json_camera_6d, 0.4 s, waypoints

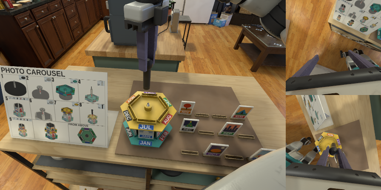R 13 -98 436, 0 71 70, 55 -59 59, 35. L -472 85 162, 0 72 69, 90 -30 32, 128. Base. Head -26 44. Camera 1349, 0 -72 -69
{"right": {"position": [0.013, -0.098, 0.436], "rotation": [-0.837, -0.388, 0.387, 0.548, -0.588, 0.595], "gripper": 0.035}, "left": {"position": [-0.472, 0.085, 0.162], "rotation": [-0.439, -0.623, 0.648, 0.899, -0.305, 0.316], "gripper": 0.128}, "base": [0.000, 0.000, 0.000], "head": [-0.454, 0.767]}

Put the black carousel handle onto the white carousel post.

{"right": {"position": [0.018, -0.055, 0.422], "rotation": [-0.893, -0.315, 0.321, 0.449, -0.623, 0.640], "gripper": 0.000}, "left": {"position": [-0.472, 0.085, 0.162], "rotation": [-0.439, -0.623, 0.647, 0.899, -0.305, 0.316], "gripper": 0.128}, "base": [-0.001, 0.000, 0.000], "head": [-0.455, 0.767]}
